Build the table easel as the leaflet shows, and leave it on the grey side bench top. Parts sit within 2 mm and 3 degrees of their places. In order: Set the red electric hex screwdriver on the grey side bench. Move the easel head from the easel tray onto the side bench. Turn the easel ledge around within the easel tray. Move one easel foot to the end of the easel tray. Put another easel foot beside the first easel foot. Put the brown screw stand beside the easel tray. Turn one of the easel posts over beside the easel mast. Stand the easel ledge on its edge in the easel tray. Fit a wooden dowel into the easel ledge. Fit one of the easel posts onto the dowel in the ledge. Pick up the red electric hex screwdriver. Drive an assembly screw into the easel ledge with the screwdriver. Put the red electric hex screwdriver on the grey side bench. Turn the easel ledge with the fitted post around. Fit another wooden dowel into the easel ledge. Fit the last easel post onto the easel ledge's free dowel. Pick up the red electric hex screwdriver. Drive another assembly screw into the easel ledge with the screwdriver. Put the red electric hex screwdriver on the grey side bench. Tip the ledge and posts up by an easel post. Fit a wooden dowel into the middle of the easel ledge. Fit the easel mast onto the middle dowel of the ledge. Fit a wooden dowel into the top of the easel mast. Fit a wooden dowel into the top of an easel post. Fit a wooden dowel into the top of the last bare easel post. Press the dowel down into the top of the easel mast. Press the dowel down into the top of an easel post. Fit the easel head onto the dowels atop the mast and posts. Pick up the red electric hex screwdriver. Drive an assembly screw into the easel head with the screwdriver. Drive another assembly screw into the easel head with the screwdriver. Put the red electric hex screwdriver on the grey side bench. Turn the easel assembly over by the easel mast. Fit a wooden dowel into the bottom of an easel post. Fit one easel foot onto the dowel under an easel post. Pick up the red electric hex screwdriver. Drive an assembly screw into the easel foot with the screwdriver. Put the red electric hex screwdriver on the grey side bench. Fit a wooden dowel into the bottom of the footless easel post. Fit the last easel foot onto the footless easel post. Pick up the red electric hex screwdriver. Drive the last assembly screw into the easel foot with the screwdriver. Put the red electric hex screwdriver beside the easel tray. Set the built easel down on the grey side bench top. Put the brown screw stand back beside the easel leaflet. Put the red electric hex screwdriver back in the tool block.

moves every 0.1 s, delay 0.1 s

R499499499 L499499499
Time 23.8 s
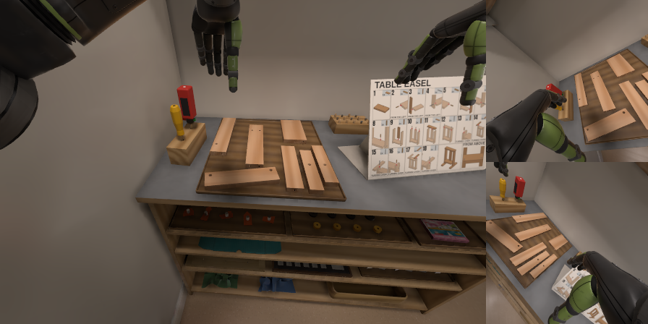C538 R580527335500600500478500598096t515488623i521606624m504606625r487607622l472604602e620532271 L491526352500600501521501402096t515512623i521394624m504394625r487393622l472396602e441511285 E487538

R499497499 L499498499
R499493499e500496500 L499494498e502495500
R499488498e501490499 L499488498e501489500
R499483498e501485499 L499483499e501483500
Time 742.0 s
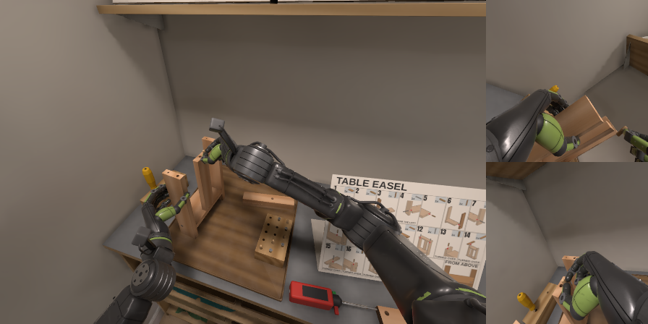C538 R469581364420552530531494595000t518537606i519555608m507544568r490542560l479541554e564596311 L452601345543499590590501457053t515488624i521420625m504419625r488419622l473424609e412628234 E487538

R493494504497505507500
R496496502499503504500
hold
hold
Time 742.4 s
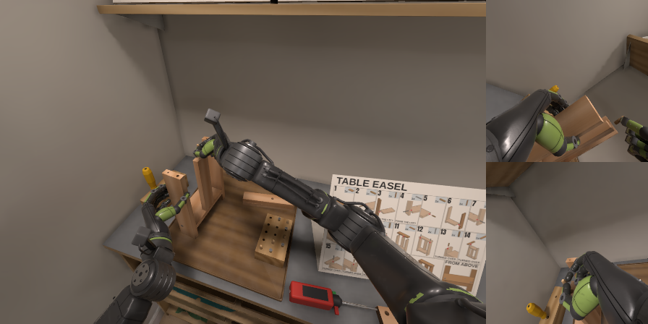C538 R466579366418546533537501593000t518537606i519555608m507544568r490542560l479541554e561597311 L452601345543499590590501457053t515488624i521420625m504419625r488419622l473424609e412628234 E487538

R501499499500500500500
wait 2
R500498499
hold
R501501499500500502500
R501504498500500506500
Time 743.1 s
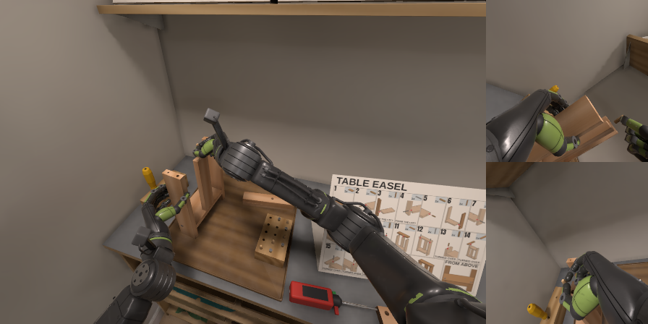C538 R466579366417546533538501593000t518537606i519555608m507544568r490542560l479541554e561597310 L452601345543499590590501457053t515488624i521420625m504419625r488419622l473424609e412628234 E487538

R502505497501500507500
R502504497501500505500
R502502499501500503500
hold
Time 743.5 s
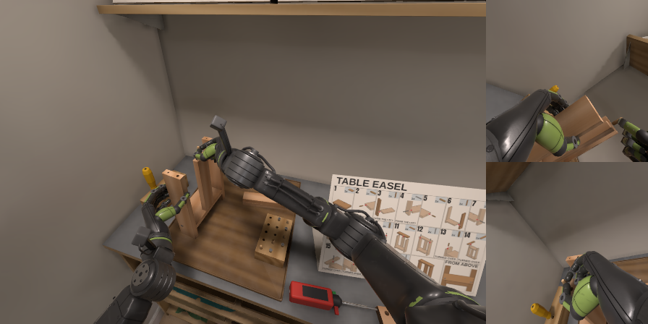C538 R466581366414538533537503593000t518537606i519555608m507544568r490542560l479541554e562601308 L452601345543499590590501457053t515488624i521420625m504419625r488419622l473424609e412628234 E487538

R500499499
hold
hold
hold
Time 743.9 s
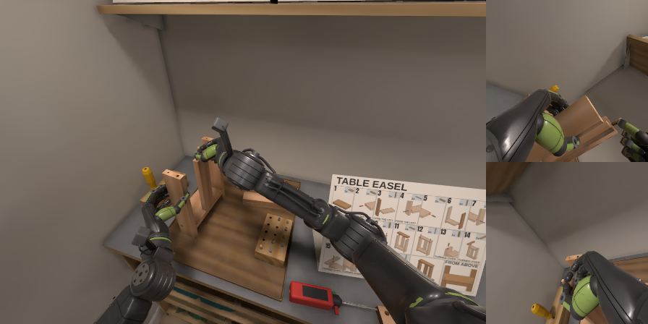C538 R466581366414538534537503593000t518537606i519555608m507544568r490542560l479541554e562601308 L452601345543499590590501457053t515488624i521420625m504419625r488419622l473424609e412628234 E487538

hold
hold
R501499499
hold
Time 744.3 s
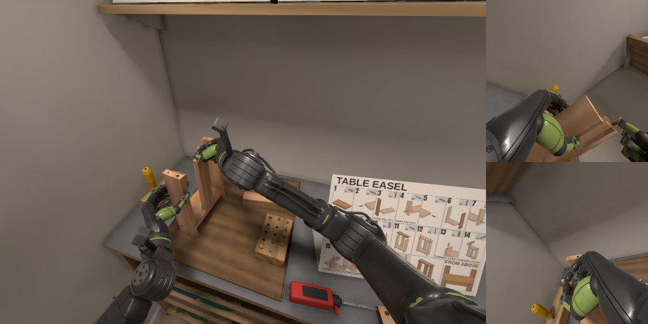C538 R466581366414538534537503593000t518537606i519555608m507544568r490542560l479541554e562601308 L452601345543499590590501457053t515488624i521420625m504419625r488419622l473424609e412628234 E487538

hold
hold
hold
hold
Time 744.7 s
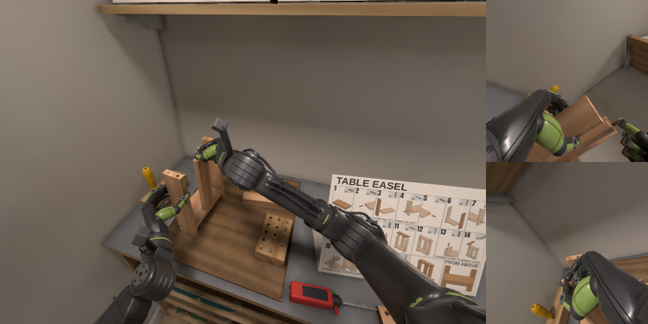C538 R466581366414538534537503593000t518537606i519555608m507544568r490542560l479541554e562601308 L452601345543499590590501457053t515488624i521420625m504419625r488419622l473424609e412628234 E487538

hold
R501499499499500500500
R501500500498500499500 Lt503447480i499531492m501517496
R500500500497500498500
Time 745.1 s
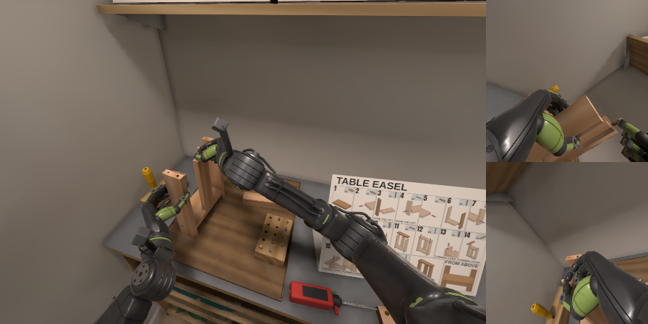C538 R466581366414538533537504593000t518537606i519555608m507544568r490542560l479541554e562601308 L452601345543499590590501457053t515488624i521420625m504419625r488419622l473424609e412628234 E487538

R500500500
R500500500499500499500
R500501499
R500501499
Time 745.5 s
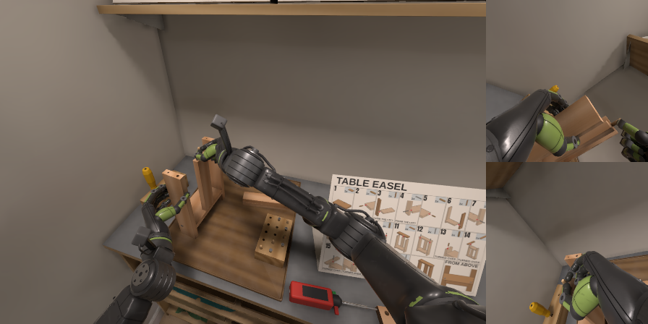C538 R466582366415541532537506593000t518537606i519555608m507544568r490542560l479541554e562600308 L452601345543499590590501457053t515488624i521420625m505419625r488419622l473424609e412628234 E487538

R501502499
hold
R501501499
R500501499
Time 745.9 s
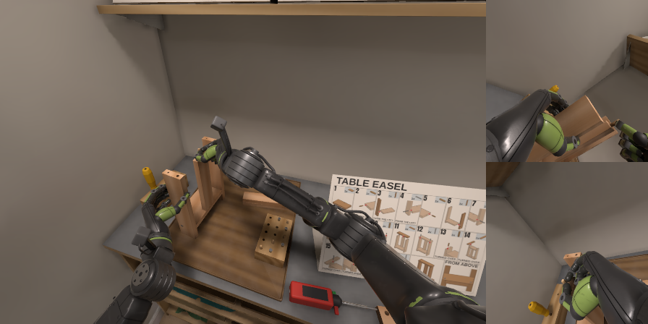C538 R466583366415541532537506593000t517537606i519554607m507544568r490542560l479541554e562601308 L452601345543499590590501457053t515488624i521420625m505419625r488419622l473424609e412628234 E487538

R500499499
hold
hold
hold
hold
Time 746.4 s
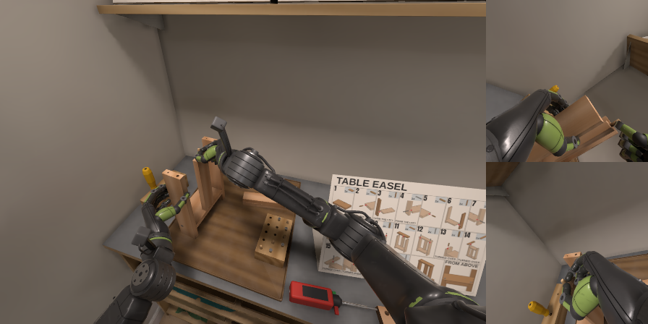C538 R466583366415541532537506593000t517537606i519554607m507544568r490542560l479541554e562601308 L452601345543499590590501457053t515488624i521420625m505419625r488419622l473424609e412628234 E487538

R501498499
Rt501502499i500499500
Rt500501500
Rt500499500i500501500
Rt500497500i500503500
Rt500494501i499505500
Rt500495500i499508500m500500502r500500502l500500502
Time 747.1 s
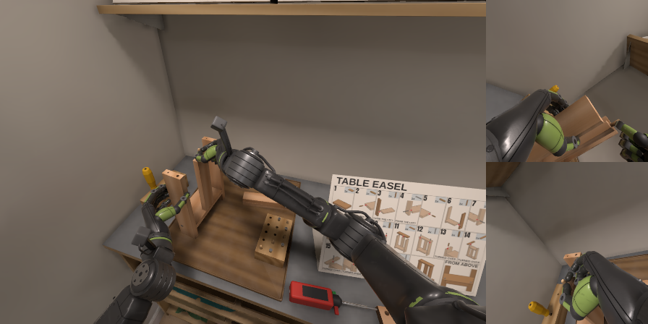C538 R466583366415541532537506593000t517535606i519556608m507544568r490542560l479541554e562601308 L452601345543499590590501457053t515488624i521420625m505419625r488419622l473424609e412628234 E487538

Rt500497500m500499503l500498503
Rm500499504r500500502l500499504
Rm500500504r500500502
Rr500500502
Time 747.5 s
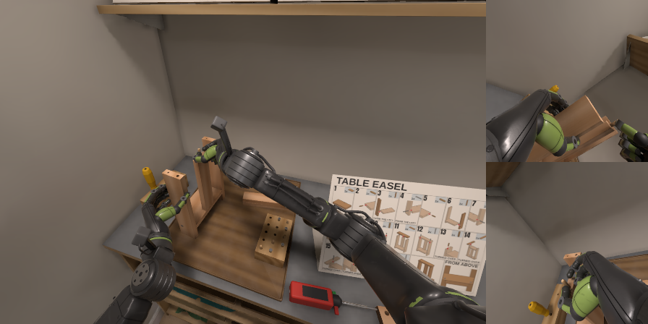C538 R466583366415541532537506593007t517531606i518563608m507543571r490541563l479539558e562601308 L452601345543499590590501457053t515488624i521420625m505419625r488419622l473424609e412628234 E487538

Rm500501502r500500502
R503494499l500500501
R506488498r500499501
R507485497r500499501
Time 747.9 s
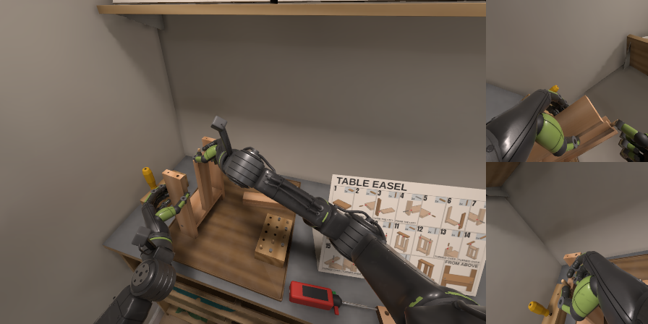C538 R467581366415541532537506593007t517531606i518563608m507544574r490541565l478539559e562600308 L452601345543499590590501457053t515488624i521420625m505419625r488419622l473424609e412628234 E487538

R508485496
R507486496
R506488497
R504490498
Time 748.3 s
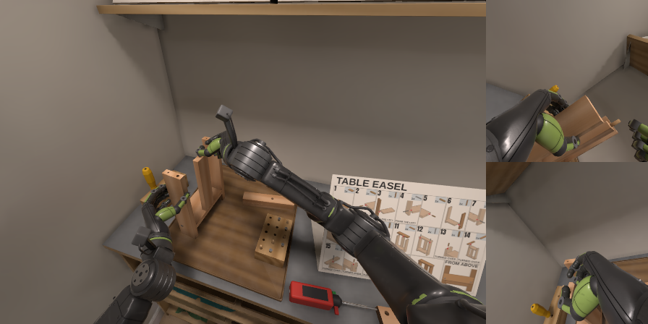C538 R470576365415541532537506593008t517531606i518563608m507544574r490540566l478539560e563598310 L452601345543499590590501457053t515488624i521420625m505419625r488419622l473424609e412628234 E487538

R503493499 L500499499
hold
hold
hold
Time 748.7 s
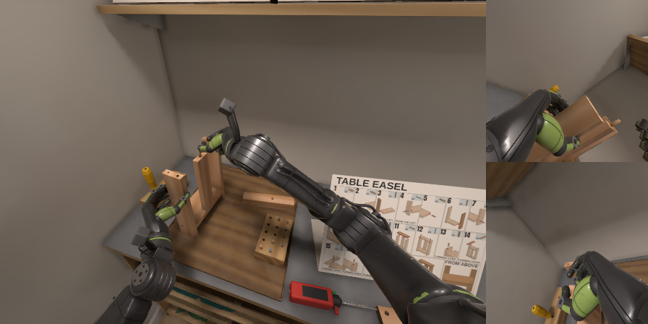C538 R471574365415541532537506593008t517531606i518563608m507544574r490540566l478539560e564597310 L452601345543499590590501457053t515488624i521420625m505419625r488419622l473424609e412628234 E487538

hold
hold
R506494496
R513488494
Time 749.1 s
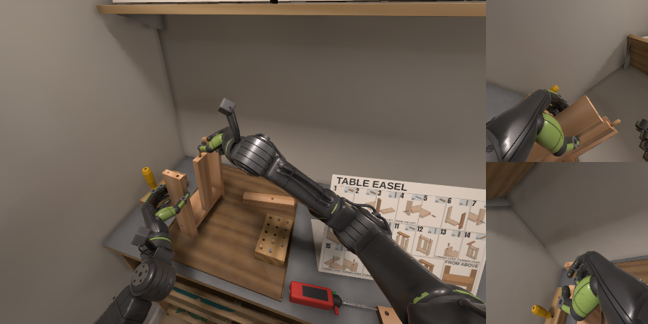C538 R471573364415541532537506593008t517531606i518563608m507544574r490540566l478539560e564597310 L452601345543499590590501457053t515488624i521420625m505419625r488419622l473424609e412628234 E487538

R516485493
R517484493e513491502
R514486494
R511490496
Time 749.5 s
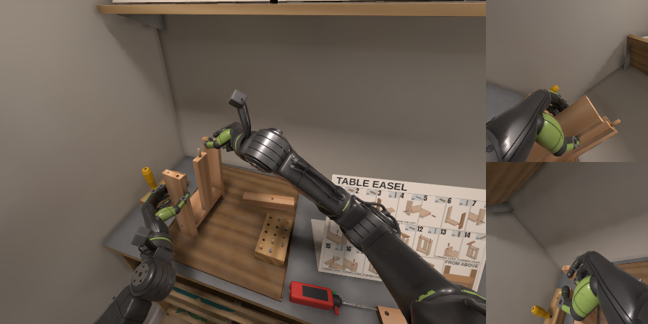C538 R478567362415541532537505593008t517531606i518563608m507544574r490540566l478539560e569594310 L452601345543499590590501457053t515488624i521420625m505419625r488419622l473424609e412628234 E487538

R506493497
R504495497
hold
hold
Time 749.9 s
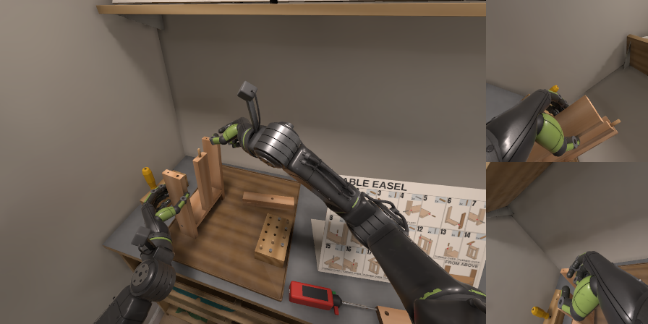C538 R481565361415541532537506593008t517531606i518563608m507544574r490540566l478539560e571593310 L452601345543499590590501457053t515488624i521420625m505419625r488419622l473424609e412628234 E487538

hold
hold
Rt501498503i499503504m499500502
Rt501489513i499514514m499502518
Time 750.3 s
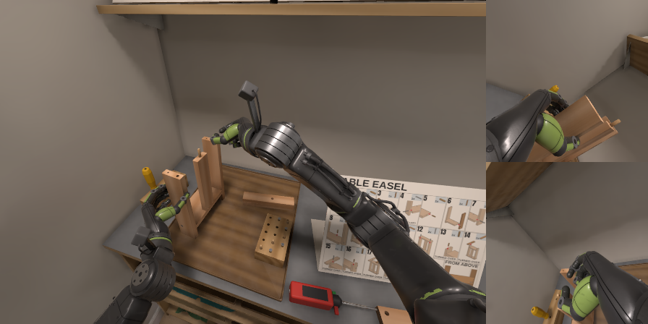C538 R481565361415541532537506593008t517531606i518564608m507544574r490540566l478539560e571593310 L452601345543499590590501457053t515488624i521420625m505419625r488419622l473424609e412628234 E487538

Rt501473518i501528517m498521540
R500499499t498466513i503532510m499545545
Rt498470503i505522502m501556529
Rt497483498i505511499m502541509
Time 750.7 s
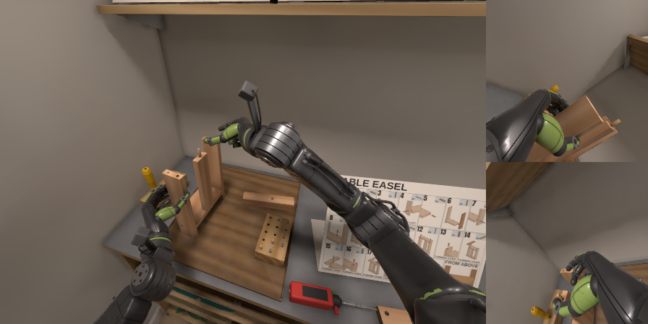C538 R481565361415541532537506593072t517499625i519597625m504576622r490540566l478539560e571593310 L452601345543499590590501457053t515488624i521420625m505419625r488419622l473424609e412628234 E487538

Ri504506499m501520500
hold
Rm500502500
hold
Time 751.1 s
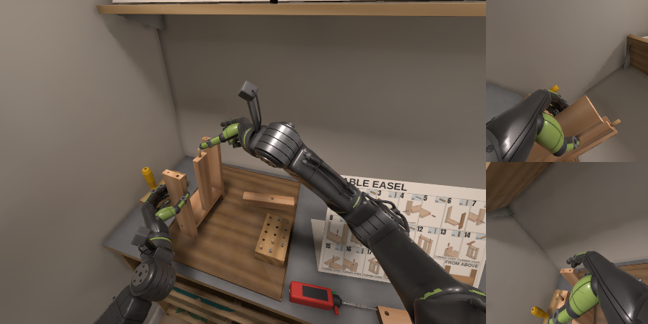C538 R481565361415541532537506593096t515488623i524606624m506606625r490540566l478539560e571593310 L452601345543499590590501457053t515488624i521420625m505419625r488419622l473424609e412628234 E487538

hold
R507506498501496496500t500513502i500490501m500493500
R514514497503491492500t500518502i500484501m500488500
R518519497504488490500t500516501i500486500m500488500
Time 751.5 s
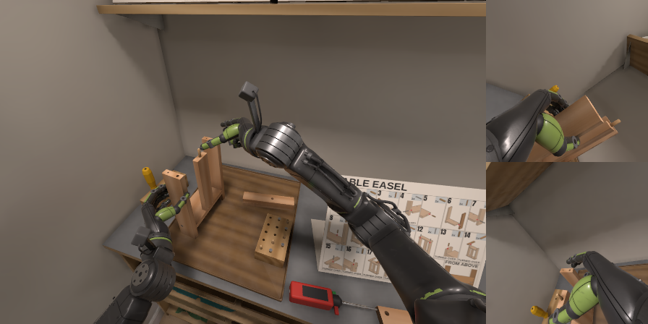C538 R483568360415545529533503594090t515495624i524599625m506602625r490540566l478539560e577593309 L452601345543499590590501457053t515488624i521420625m505419625r488419622l473424609e412628234 E487538

R520521496505487489500t500511500i500488500m500488500
R521523496505486489500t500512500i500487500m500488500
R520523496505486488500t500514500i500487500m500488500
R520523496505486488500t500512500i500488500m500488500
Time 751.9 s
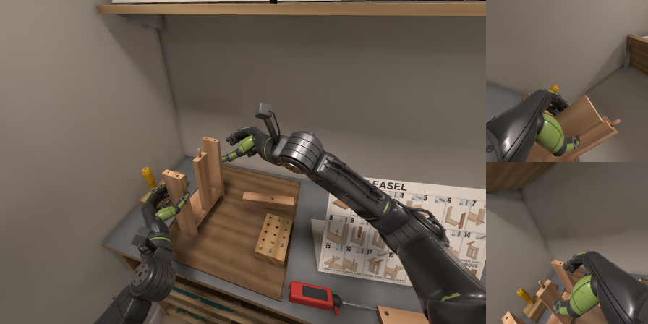C538 R491578359419557516514492599055t515513625i524580625m506585625r490540566l478539560e591592302 L452601345543499590590501457053t515488624i521420625m505419625r488419622l473424609e412628234 E487538

R520522496505486488500t500509500i500488500m500488500e529486486
R519523496505486488500t500509500i500488500m500488500
R519522496505486488500t500510500i500489500m500488500
R519523495505486488500t500509500i500495500m500489500
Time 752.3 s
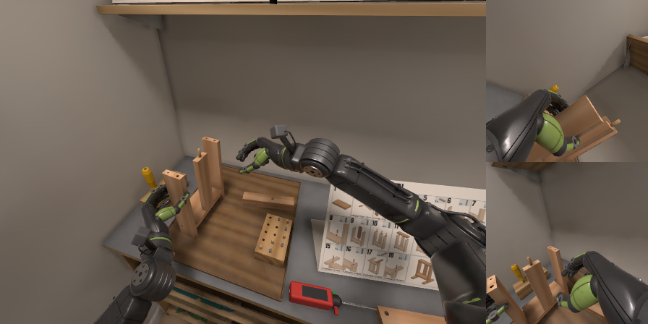C538 R500589357429570504490484598027t515526625i524565625m506570625r490540566l478539560e602586296 L452601345543499590590501457053t515488624i521420625m505419625r488419622l473424609e412628234 E487538

R519523495505486488500t500505500i500497500m500495500
R519523496505486488500t501505498i499496499m500497499
R519523496505486487500t502520493i498489497m500491496r500500498l501500498
R519523495505487487500t501508498i500497499m500496499r499500500l501500499
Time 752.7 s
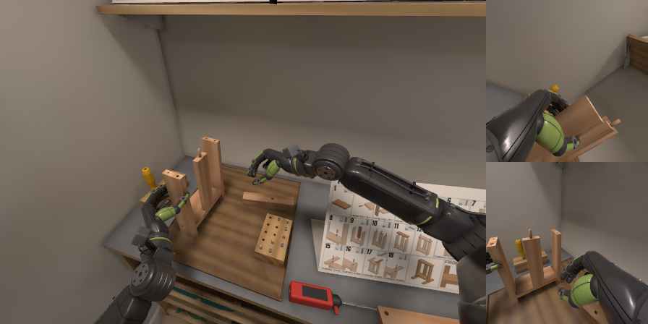C538 R509600355443582497466480592010t515535624i523558625m506561625r490540566l478539560e608582292 L452601345543499590590501457053t515488624i521420625m505419625r488419622l473424609e411628234 E487538

R518523494505486488500t501514495i499494498m500493497r500500498l500500498
R518523495505486488500t499490503i501506501m500504502r500500501l500500501
R518523495505486488500
R519523495505486487500r500500502
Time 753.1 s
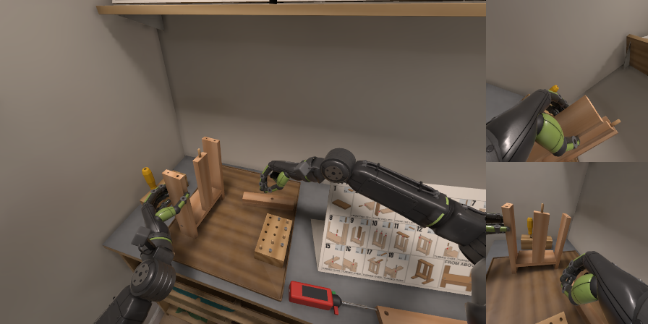C538 R518611353460591493445482581001t515541622i523557624m506557624r490540565l479539559e611580289 L452601345543499590590501457053t515488624i521420625m505419625r488419622l473424609e411628234 E487538

R518523494505486487500
R518524494505486488500t500498501i500500501
R518524495505486488500
R518524494505486488500
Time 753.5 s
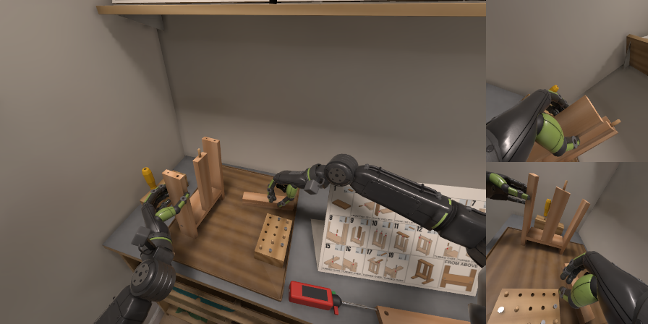C538 R527623351479597494426488566012t515533624i524561625m506560625r490540566l479539559e612580288 L452601345543499590590501457053t515488624i521420625m505419625r488419622l473424609e411628234 E487538

R517522494505487488500
R515518495504489490500
R511514496503491492500
R507509497503494494500
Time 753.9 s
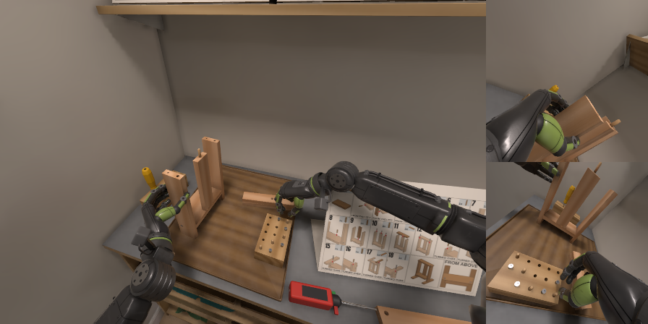C538 R535632350495600498414497551012t515533625i524560626m506560625r490540566l479539559e612580287 L452601345543499590590501457053t515488624i521420625m505419625r488419622l473424609e411628234 E487538

R504506498502497497500
R502503498500499499500
hold
hold
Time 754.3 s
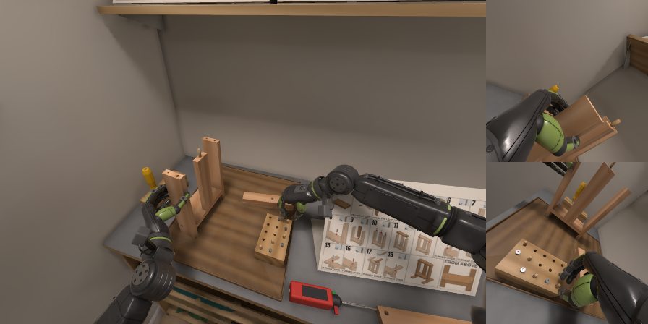C538 R537635349500600500412500547012t515533625i524560626m506560625r490540566l479539559e612581287 L452601345543499590590501457053t515488624i521420625m505419625r488419622l473424609e412628235 E487538

hold
hold
hold
hold
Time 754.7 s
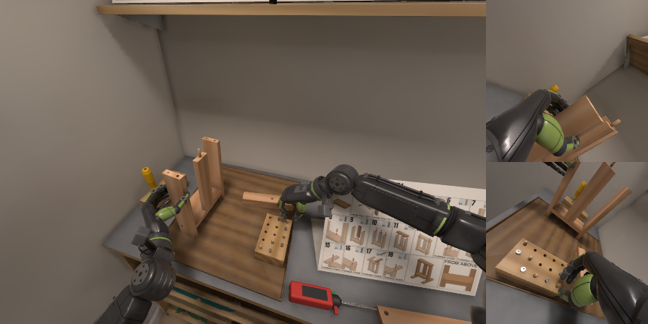C538 R537635349500600499412500547012t515533625i524560626m506560625r490540566l479539559e612581287 L452601345543499590590501457053t515488624i521420625m505419625r488419622l473424609e411628235 E487538

R498498499
hold
hold
hold
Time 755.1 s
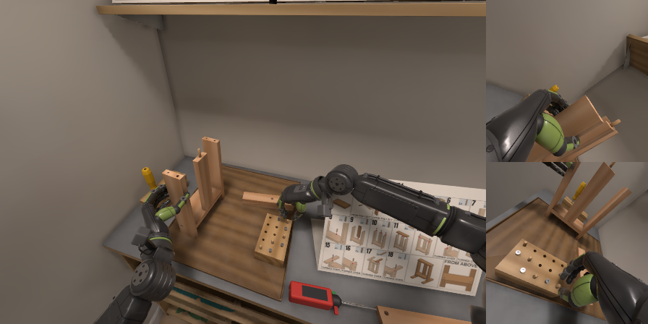C538 R536634349499600499412500547012t515533625i524560626m506560625r490540566l479539559e612581287 L452601345543499590590501457053t515488624i521420625m505419625r488419622l473424609e411628234 E487538

hold
hold
R499505499
R499511499
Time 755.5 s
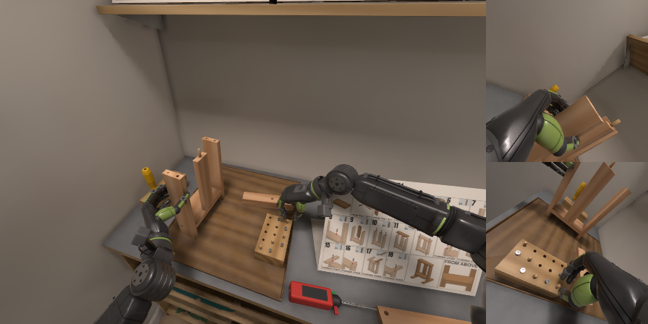C538 R536635349499600500412500547012t515533625i524560626m506560625r490540566l479539559e612581287 L452601345543499590590501457053t515488624i521420625m505419625r488419622l473424609e411628234 E487538

R499513499
R499510500
R500507499
R500504499
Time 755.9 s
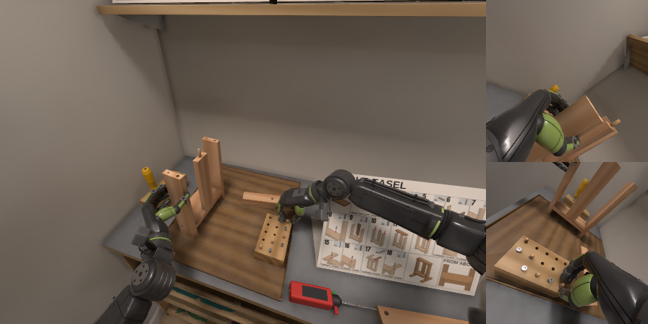C538 R536640349499600499412500547012t515533625i524560626m506560625r490540566l479539559e611583287 L452601345543499590590501457053t515488624i521420625m505419625r488419622l473424609e412628235 E487538

R500502499
hold
hold
Rt500506500i500494500m500496501
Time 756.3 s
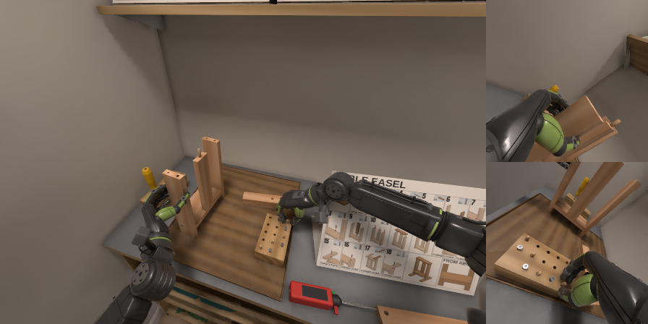C538 R536641349499600499412500547012t515533625i524560626m506560625r490540566l479539559e611583287 L452601345543499590590501457053t515488624i521420625m505419625r488419622l473424609e412628235 E487538

hold
Rt500506500i500493500m500495500
Rt500506499i500494499m500494499
Rt500503499i500497499m500498499
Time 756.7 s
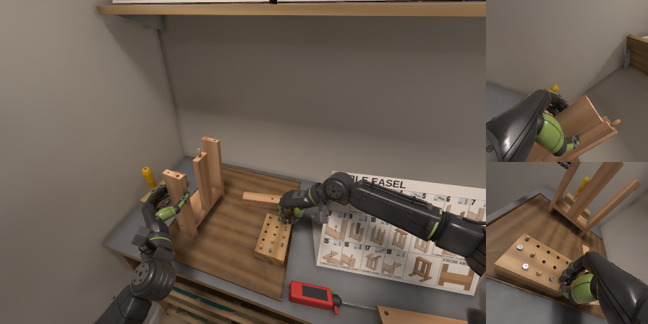C538 R536641349499600499412500547001t515539625i524554626m506555626r490540566l479539559e611583287 L452601345543499590590501457053t515488624i521420625m505419625r488419622l473424609e412628235 E487538

Rt500504499m500498499r500500498l500500498
Ri499499499r500500497
Rt500505499i499498499m500497499r500500497l500500497
Rr500501498
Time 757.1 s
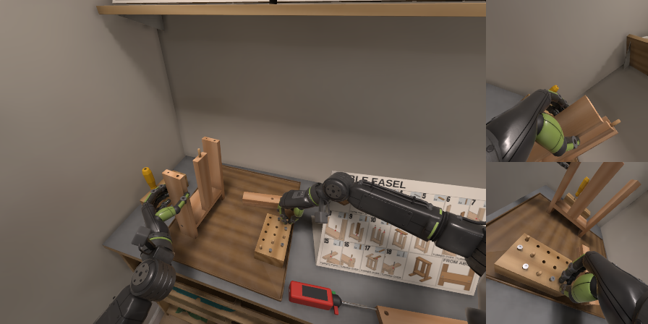C538 R536641349499600499412500547000t515540625i524552625m506555626r490540564l478539558e611583287 L452601345543499590590501457053t515488624i521420625m505419625r488419622l473424609e412628235 E487538

hold
hold
hold
hold
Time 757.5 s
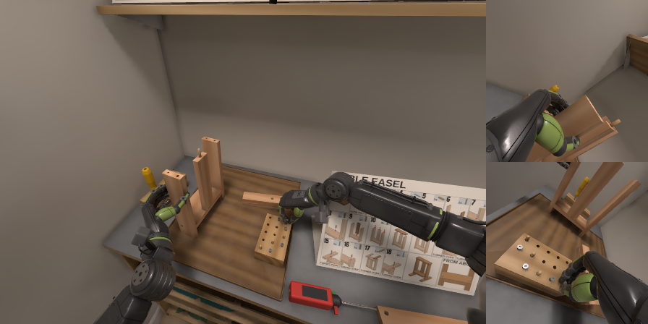C538 R536641349499600499412500547000t515540625i524552625m506554626r490541562l478539556e611583287 L452601345543499590590501457053t515488624i521420625m505419625r488419622l473424609e411628235 E487538

hold
hold
hold
hold
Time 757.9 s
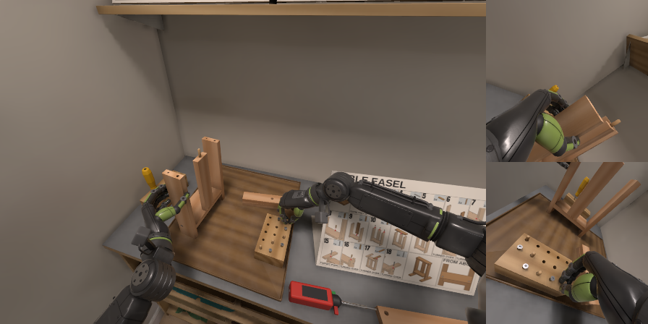C538 R536641349499600499412500547000t515540625i524552625m506554626r490541562l478539556e611583287 L452601345543499590590501457053t515488624i521420625m505419625r488419622l473424609e411628234 E487538

R499494499
R499489499
R498486500
R497486500
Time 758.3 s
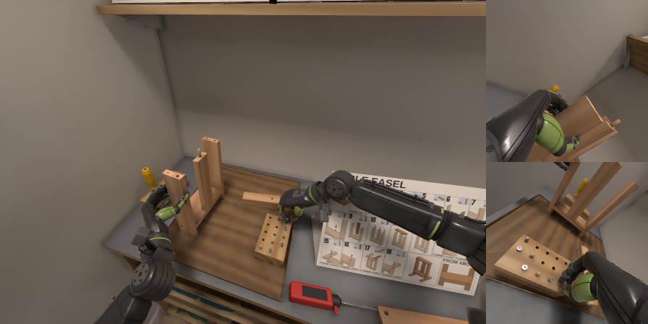C538 R536638349499600500412500547000t515540625i524552625m506554626r490541562l478539556e611582287 L452601345543499590590501457053t515488624i521420625m505419625r488419622l473424609e411628234 E487538

R495485501
R494483502 Lt504447480m499517496
R493484502
R494486502
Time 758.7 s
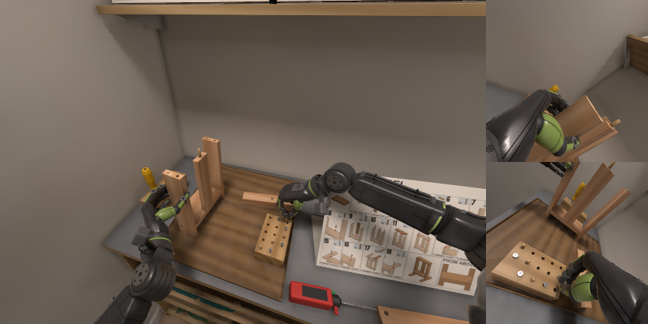C538 R534632350499600500412500547000t515540625i524552625m506554626r490541562l478539556e611581289 L452601345543499590590501457053t515488624i521420625m504419625r488419622l473424609e411628234 E487538

R495490501
R497493500
hold
hold
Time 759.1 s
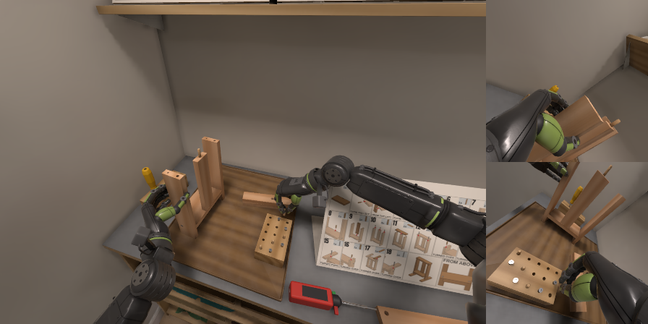C538 R533628351499600499412500547000t515540625i524552625m506554626r490541562l478539556e610581290 L452601345543499590590501457053t515488624i521420625m503419625r488419622l473424609e411628234 E487538

hold
hold
hold
hold
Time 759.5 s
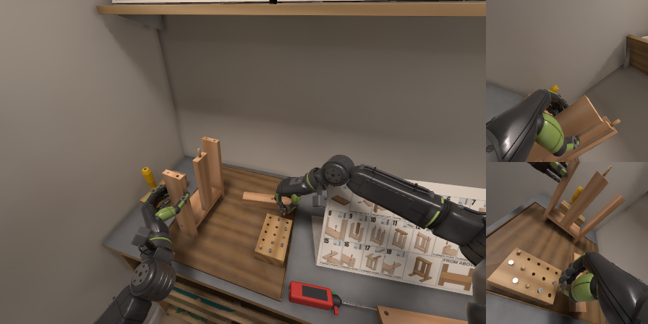C538 R533628351499600499412500547000t515540625i524552625m506554626r490541562l478539556e610581290 L452601345543499590590501457053t515488624i521420625m503419625r488419622l473424609e411628234 E487538

R500500499
hold
hold
hold
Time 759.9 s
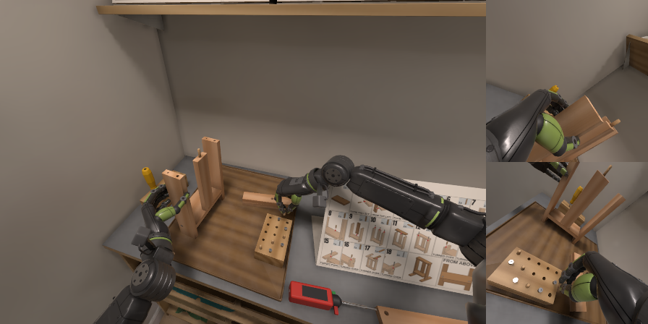C538 R533629351499600499412500547000t515540625i524552625m506554626r490541562l478539556e610581290 L452601345543499590590501457053t515488624i521420625m503419625r488419622l473424609e411628234 E487538

hold
R493492503500501500500
R485485508500502500500e490498513
R476478513501504499500
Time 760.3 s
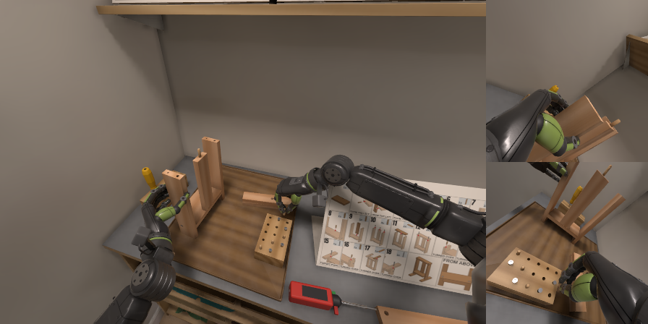C538 R531627352499600499412500548000t515540625i524552625m506554626r490541562l478539556e608580292 L452601345543499590590501457053t515488624i521420625m503419625r488419622l473424609e411628235 E487538

R471473516501506499500
R467469518500507500500
R465467520500507500500
R463466521501507500500
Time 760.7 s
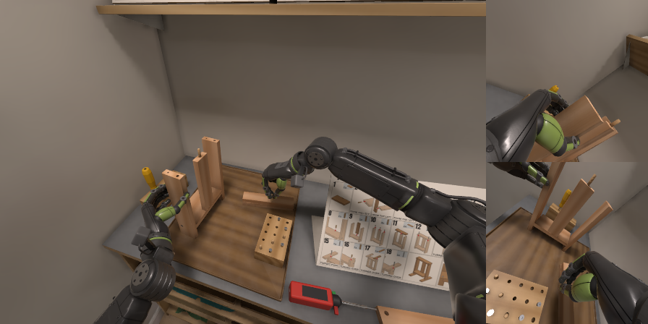C538 R518615360500600500417500556000t515540625i524552625m506554626r490541562l478539556e596579304 L452601345543499590590501457053t515488624i521420625m503419625r488419622l473424609e412628234 E487538

R463465521501507500500
R464466520500507500500
R464466520500507500500
R464466521501507500500
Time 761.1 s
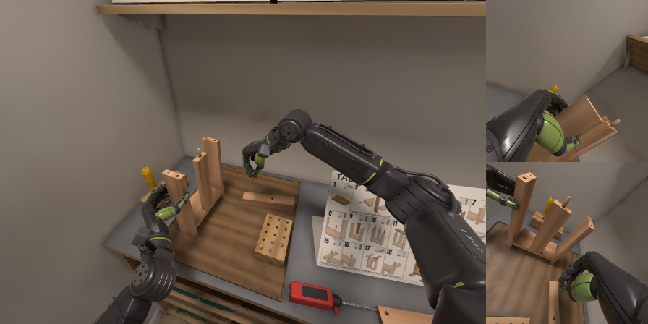C538 R503600370500600499423501564000t515540625i524552625m506554626r490541562l478539556e579574315 L452601345543499590590501457053t515488624i521420625m503419625r488419622l473424609e412628234 E487538

R465466520501507500500
R465465520501507500500e458472514
R466467520501507500500
R470471517501506500500
